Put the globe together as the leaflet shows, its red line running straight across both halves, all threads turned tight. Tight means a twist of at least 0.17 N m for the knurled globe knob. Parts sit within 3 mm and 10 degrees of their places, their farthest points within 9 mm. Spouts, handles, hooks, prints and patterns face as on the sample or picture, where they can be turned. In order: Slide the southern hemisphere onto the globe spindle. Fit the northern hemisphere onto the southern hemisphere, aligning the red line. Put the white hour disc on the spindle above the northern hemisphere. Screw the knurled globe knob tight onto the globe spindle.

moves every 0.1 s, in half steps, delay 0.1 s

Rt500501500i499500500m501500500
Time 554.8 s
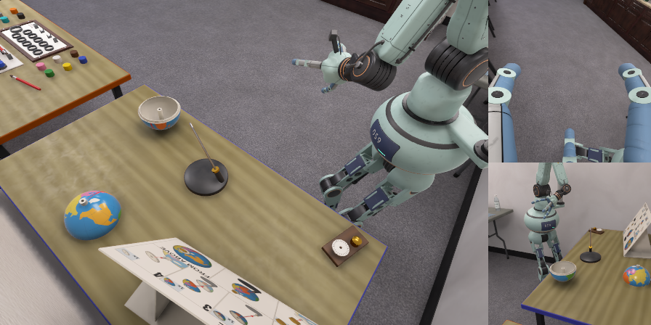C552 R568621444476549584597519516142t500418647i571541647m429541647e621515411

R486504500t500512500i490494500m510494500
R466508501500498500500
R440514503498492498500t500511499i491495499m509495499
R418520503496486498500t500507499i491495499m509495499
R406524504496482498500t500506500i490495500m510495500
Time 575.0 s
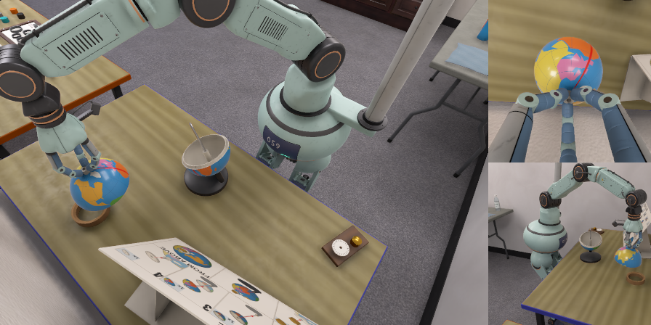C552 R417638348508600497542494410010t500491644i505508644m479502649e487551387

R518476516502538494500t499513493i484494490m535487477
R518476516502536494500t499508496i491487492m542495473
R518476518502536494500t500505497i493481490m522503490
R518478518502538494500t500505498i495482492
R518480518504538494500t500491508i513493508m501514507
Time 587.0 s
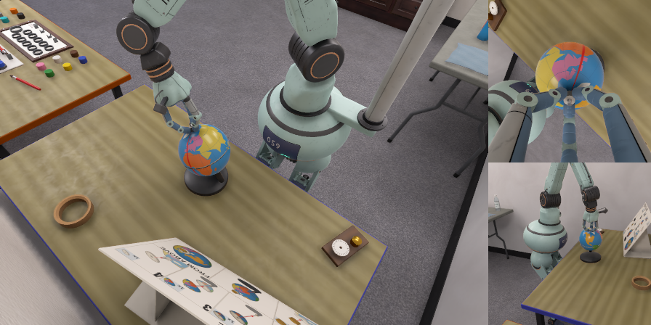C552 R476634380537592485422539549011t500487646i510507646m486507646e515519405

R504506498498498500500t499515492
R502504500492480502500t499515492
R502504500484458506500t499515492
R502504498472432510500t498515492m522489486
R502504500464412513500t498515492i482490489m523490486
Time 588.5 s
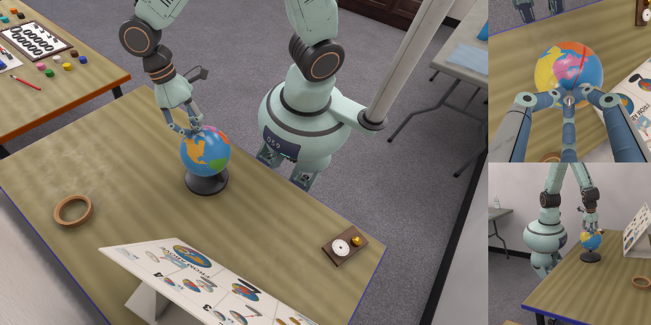C552 R477635380537592485516477404011t500487646i511506646m487506646e515519405

R498504498460400517500t498516491
R498504498462404517500t498516492m523490486
R498504498468422513500t498516491
R500504496476444508500t498516492
R500504496486468506500t498515491
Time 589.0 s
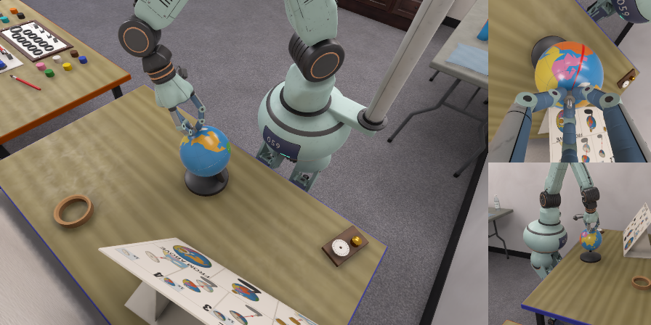C552 R476635380538591485578460452011t500487646i511506646m487507646e515519405

Rt498515492
Rt498515491
Rt498515491
R500504498t499512494i487492492m517492490
R500502498t500504498i495497498m506497497
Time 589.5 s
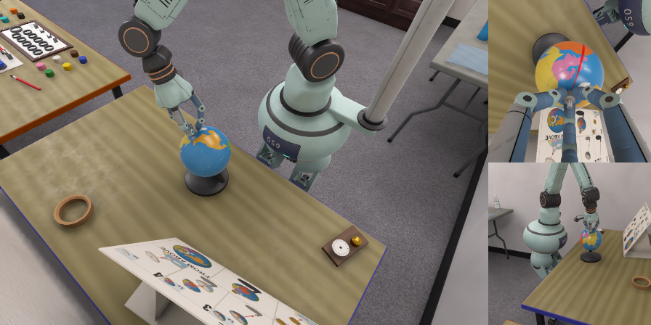C552 R476635380538591485581460457011t500487645i511506645m487507646e515519405

R500500500t500499500i501500500m499500500
R500500500t500497500i503502500m497501500
Rt500495500i504502500m496502500
Rt500488500i511507500m491506500
Ri510506501
Rt500493501i507504501m495503501
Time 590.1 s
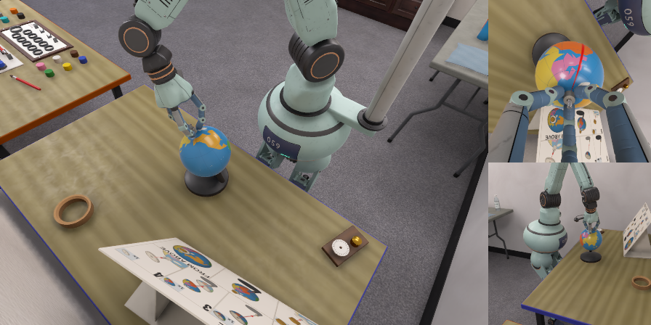C552 R476635380537592485581460457028t500478646i518510646m480511646e515519405

R498496500
R492480502
R480464504
R456466499500498502500
R432480489502496506500
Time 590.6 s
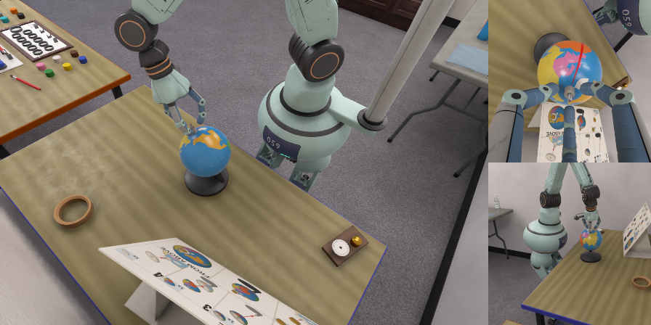C552 R473630380537592485581460458037t500473647i523513647m477513647e515518406

R418508477502492510500
R413534467500490512500
R417548461500488514500
R423552457502488516500
R425554453502488516500
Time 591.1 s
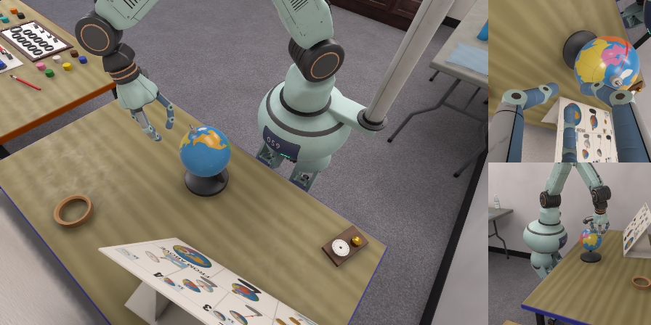C552 R451636373529595489588469465037t500473647i523513647m477513647e501529400

R427556451500488516500
R427556449502488516500
R429556447502488516500
R429556445502488516500
R431556445502488516500
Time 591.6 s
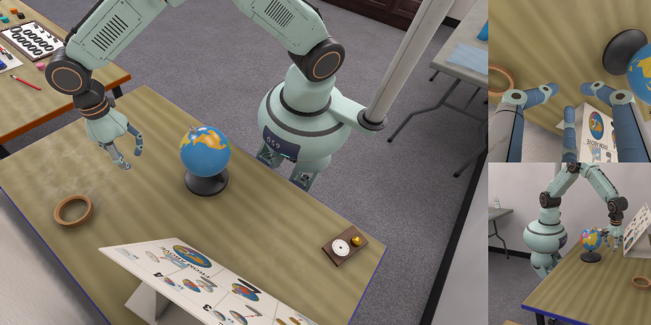C552 R431650359517598494595482475037t500473647i523513647m477513647e488546390

R431558447502488516500
R433560447502488516500
R435562447504488516500
R437564449504488516500
R447566457502490512500
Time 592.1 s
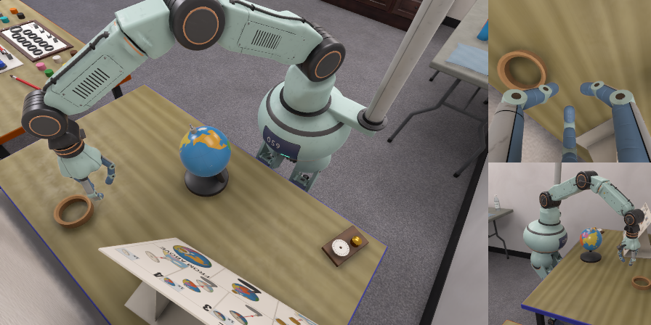C552 R412666345505600499599495486037t500473647i523513647m477513647e479571381

R459564467500494508500
R476556480
R490546492
R498536498
R502528500
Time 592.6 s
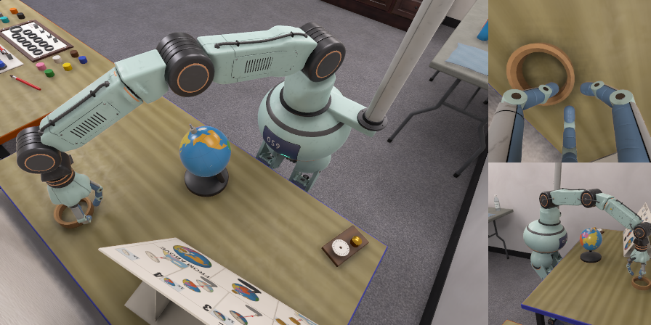C552 R405681339501600500599499489037t500473647i523513647m477513647e476589378

R514514498
R528504498
R540498495
R546500495
R544500495
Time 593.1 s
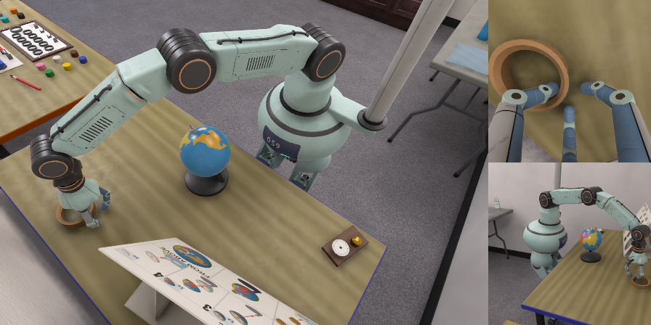C552 R412684339500600500599500489037t500473647i523513647m477513647e479579377

R540500495
R532500497
R526500498
R514500498
hold
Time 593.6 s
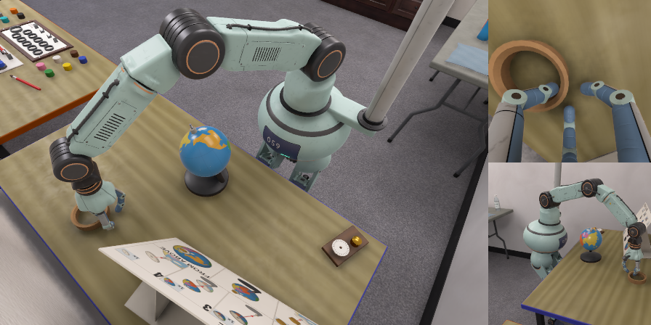C552 R420684338500600500599500489037t500473647i523513647m477513647e482572375

hold
R496478502t500495500i505503500m496503500
R496452500t500487500i511507500m489507500
R512432498500498500500
R536428495502496500500
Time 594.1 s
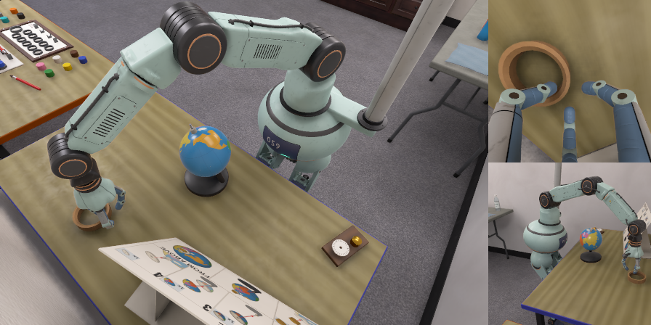C552 R420677338500600500599500489052t500465647i529517647m471517647e484566376

R568446493502494500500t500498500
R594476488500490498500
R608492486500486498500
R610498486500484500500
R610500488500484500500
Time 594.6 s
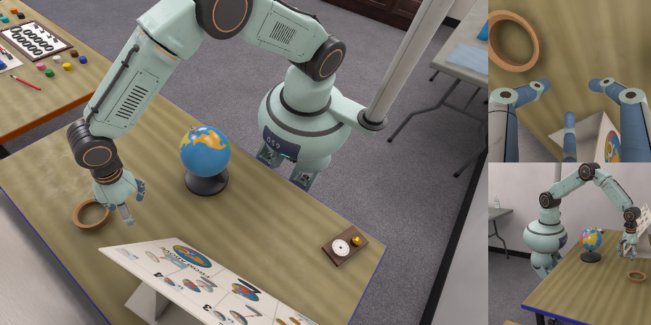C552 R443668335500600500600500498063t500461647i534520647m466520647e498547375

R610498488500484498500
R610498486502484498500
R608500486502486498500
R608500486500486498500
R610500488500484498500
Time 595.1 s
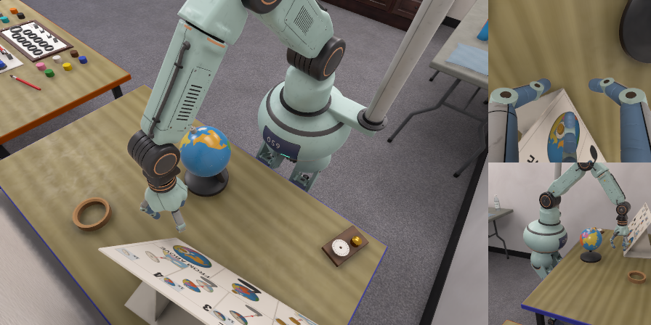C552 R473667332500600501599500513063t500461647i534520647m466520647e512537372

R610500488500484498500
R610500486500484500500
R610500486500486500500
R608502488500486498500
R608500488500484498500
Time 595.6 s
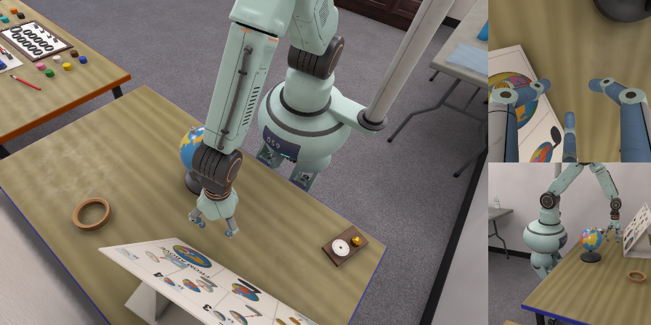C552 R500667329499600501597501526063t500461647i534520647m466520647e523532370

R608500486500484498500
R610500486500486498500
R610500486500486498500
R610500488500484498500
R608500488500484498500
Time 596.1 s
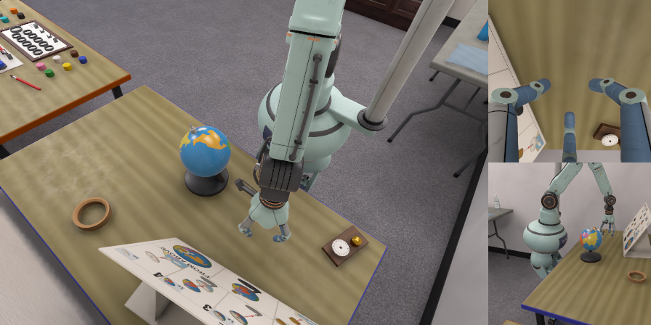C552 R532667325499600500591500541063t500461647i534520647m466520647e540529367

R610502488500484498500
R610502486500484498500
R608500486500486498500
R608500488500486498500
R600500488500490498500
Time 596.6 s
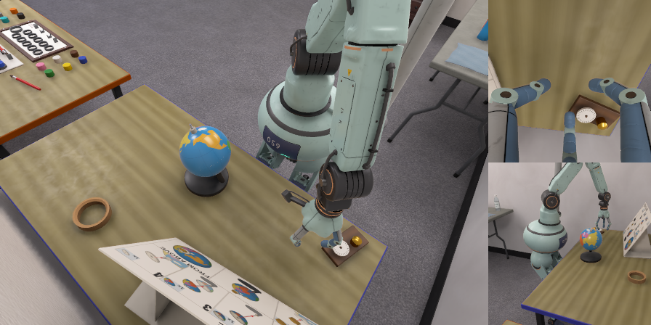C552 R559668322499600501585500552063t500461647i534520647m466520647e553529364

R586500489500494498500
R562500493500496500500
R540500495
R520500498
R506500500500500498500
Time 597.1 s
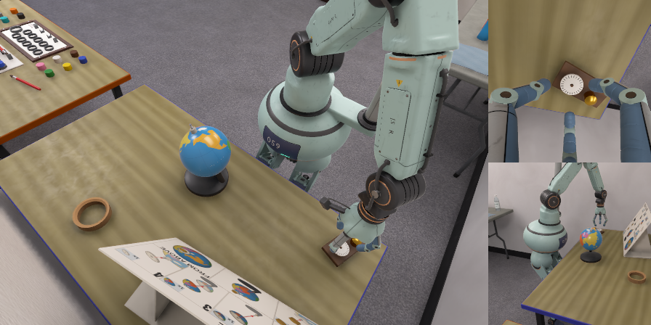C552 R580668320499600501582501558063t500461647i534520647m466520647e564531363

hold
hold
R500522502t500501500i499499500m501499500
R500542502t500505499i495497499m506497499
R500546502t500503500i497498500m503498500
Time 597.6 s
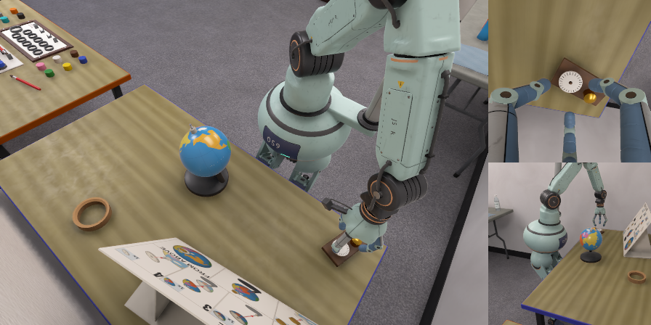C552 R580671321500600501582500558062t500462647i533519647m466520647e564534360

R500540500t500504499i496497499m505497499
R500532500t500504500i497498500m504498500
R500524500t500505500i496498500m504497500
R500514500m504498500
R500504500t500504500i496498500m504498500
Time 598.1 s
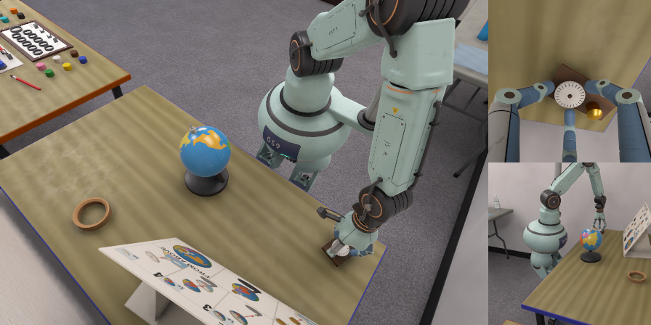C552 R580680321500600501582500558047t500469646i528516646m473516647e566539355

Rt500504500i496498500m504498500
Rt500500501i500500501m501500500
Rt500503499i496498499m505497498
Rt500505498i493496497m507496497
R500496500
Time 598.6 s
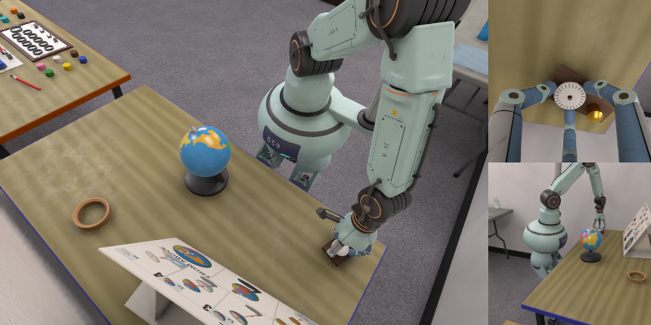C552 R580680321500600501582500558043t500471647i526515647m475515646e566539355

R500478500t500506498i492495497m508495497
R496458502m508496498
R480440510500502498500i493496498
R460426523500504498500
R441426533498508496500
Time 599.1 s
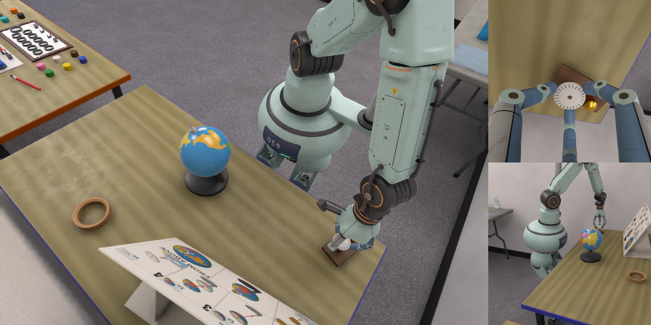C552 R576667323501600500583499556042t500471646i526515646m475514647e561529364

R431434539498514494500
R427440541498518492500
R425442543500518492500
R421444543500518492500
R421446543500518492500
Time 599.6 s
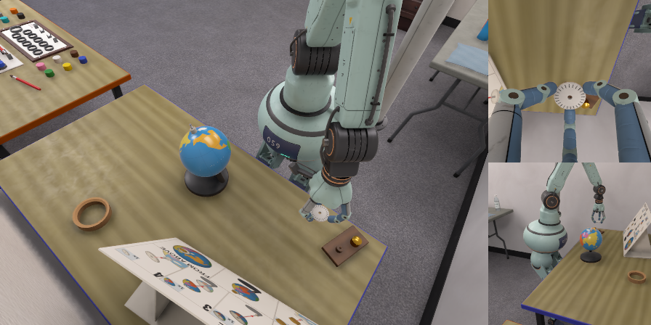C552 R556650334508600497590494543042t500471646i526515646m475514647e548516385

R423446545500518490500
R423446545500520490500
R421446543500520492500
R419446543500518492500
R421446545502518492500
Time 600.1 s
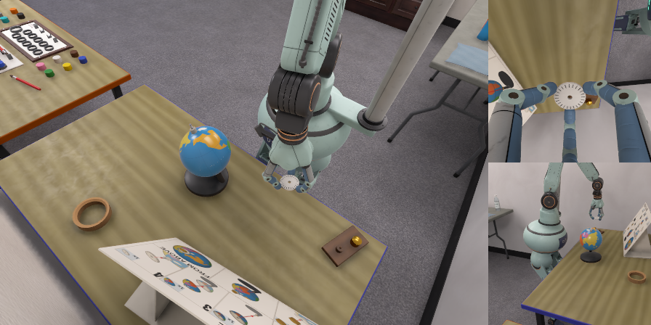C552 R535635346517598493595486527042t500471646i526515646m475514647e545509405

R421448545502518492500
R421448543502518490500
R421448543502518490500
R419448545504518490500
R417450545504518492500
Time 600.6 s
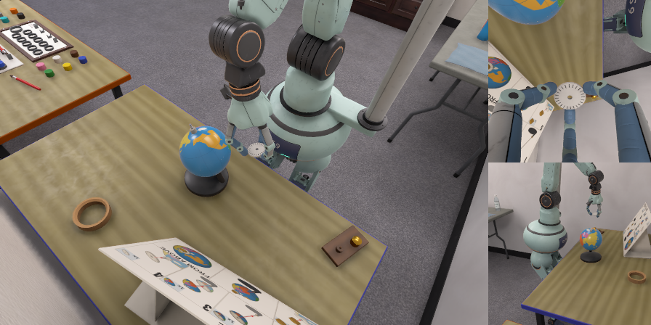C552 R514621358525596489597476510042t500471646i526515646m475514647e547508413

R415454545504518490500
R415460547504518490500
R411470549506518490500
R409480549506516490500
R407498550504516488500
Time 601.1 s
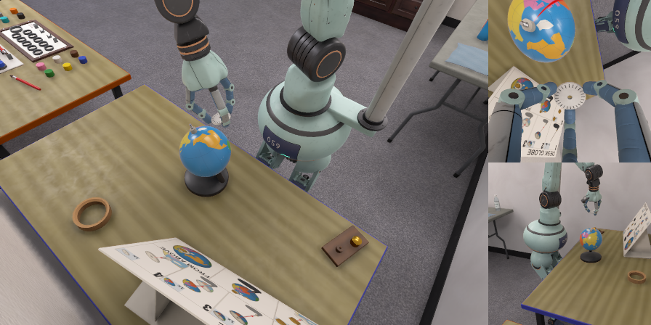C552 R491611371533594487594466493042t500471646i526515646m475514647e539509411

R411516549504516490500m507495498
R423530543504514492500
R435534537504508496500
R452528527502504498500
R470518516502502500500
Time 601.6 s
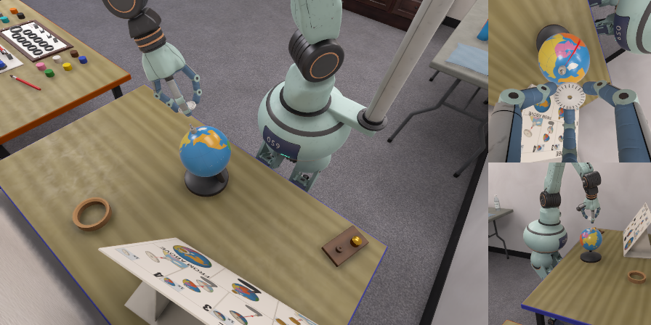C552 R471617381538591485590460483042t500471646i525515646m475514647e521515408

R486508508
hold
hold
hold
hold
R506518496
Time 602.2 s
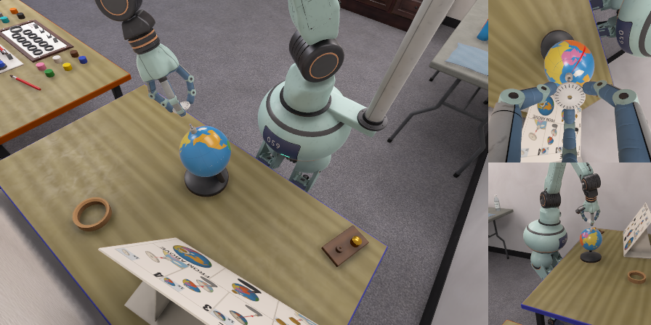C552 R470618382537592485590460483042t500471646i525515646m475514647e519516408

R514536494
R516542492
R516540492
R512530494502500500500
R508520496
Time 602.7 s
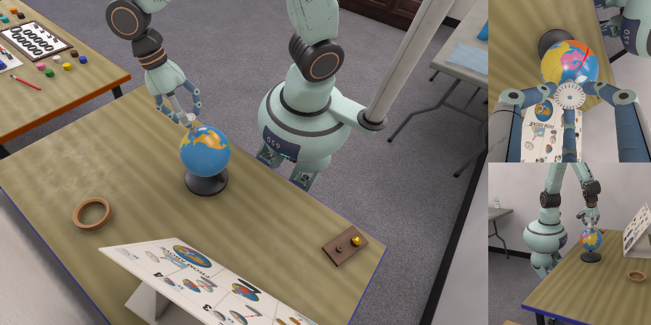C552 R473628381538592486590460482042t500471646i525515646m475514647e517517406

R506514498500500500500
R506512498
R504512498
R504512498
R504512498m508496497
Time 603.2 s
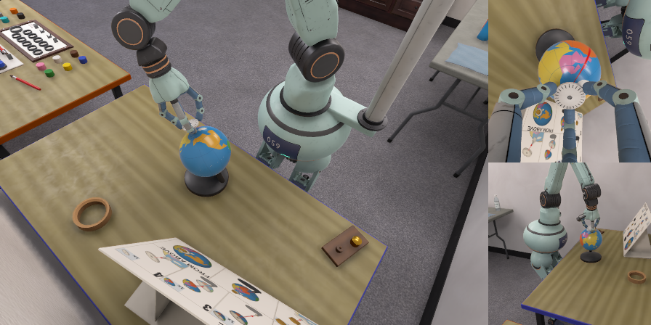C552 R475631380538592486590460482042t500471646i525515646m475514647e516518406

R506512498
hold
hold
hold
Rt500503499i496498499m504498499
R498498502t500501500i499500500m500500501
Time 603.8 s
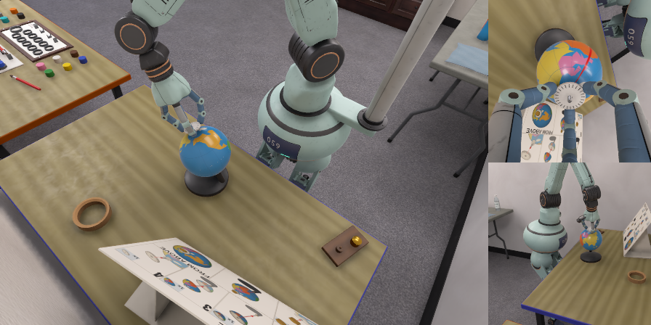C552 R476633380538592486590460482042t500471646i526515646m475514647e516518405

Rt500498500i502501500m498501500
R500500500t500496500i504502500m497502500
Rt500490500i508504500m491505499
hold
Rt500495500m494503500
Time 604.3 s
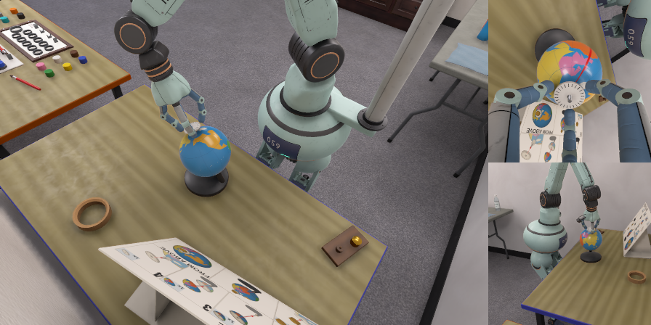C552 R475632380538592486590460482059t500462647i532519647m468518647e516518405

Ri502501500m498501500
R498496500
R492480502
R490460504t500505500i495497500m505497500
R512442494500496502500
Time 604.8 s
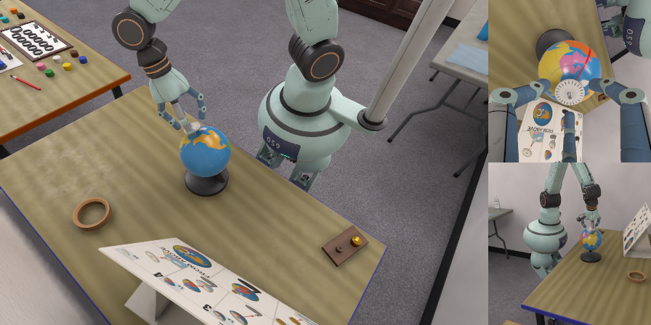C552 R474628380538592486590460482061t500462647i533519647m467519647e517517406

R542432479498494504500t500505500m505497500
R568440469496488506500t500505500i495497500m505497500
R581454463496482508500t500501500i499499500m501499500
R589478459496480510500t500509497i488493496m512493496
R593498456496480510500t500501500i498499500m502499500
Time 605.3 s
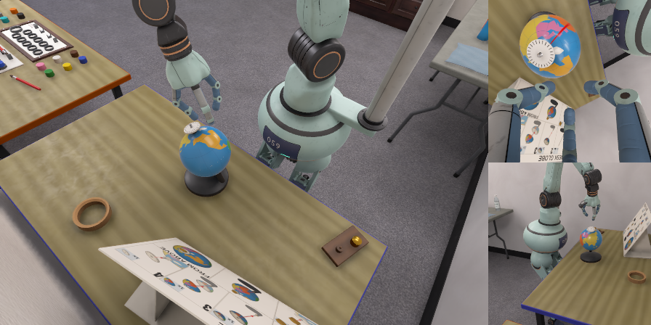C552 R492615372532594488594467495045t500469646i526515646m474515646e538510410

R593514456496478510500t500510497i487493495m513493495
R591524457496478510500t500498502i503502502m497502502
R591534459496478510500t500498501
R589540459496478510500
R587544459496478508500
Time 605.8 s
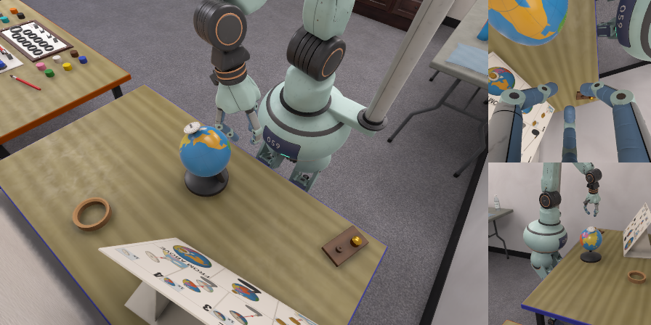C552 R517622361524597492596477516041t500471646i524514647m476514647e549507415

R585546459496480508500
R585548461498480510500
R585550461498478510500
R587552459498478508500
R587552459498478508500
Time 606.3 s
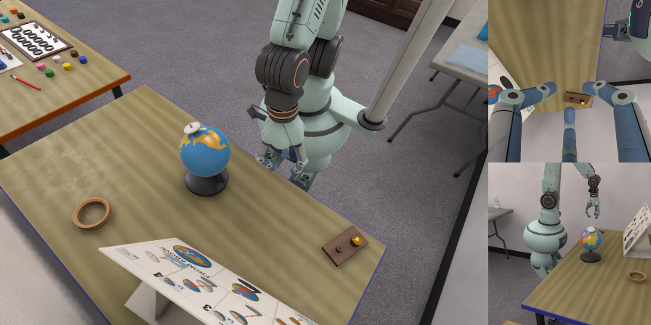C552 R540635350516599495593486535042t500471646i525514647m475514647e547508409

R585550459498478508500
R585550461498478508500
R585552461500478508500
R587552459500476508500
R587550459500478508500
